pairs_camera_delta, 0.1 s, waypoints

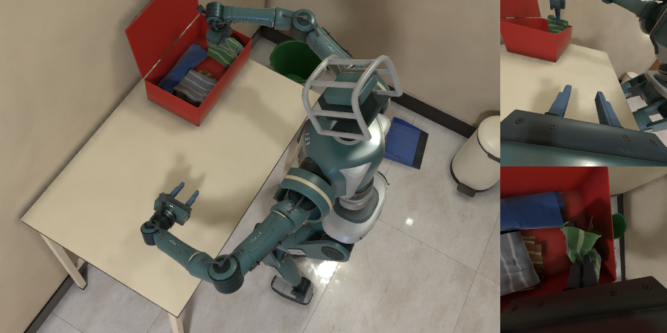R -101 -478 2085, 9 19 98, 48 -87 13, 3. L -201 78 1821, 45 -59 67, 87 47 -17, 45. Base. Camera 1758, 7 -47 -88

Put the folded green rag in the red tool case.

R: position x=-7 y=+17 z=+3 rotation rx=+2.3 ry=+1.8 rz=-0.7 grip=-2 | L: position x=+0 y=+0 z=+0 | base forward=+0 left=+0 turn_left=+0.0
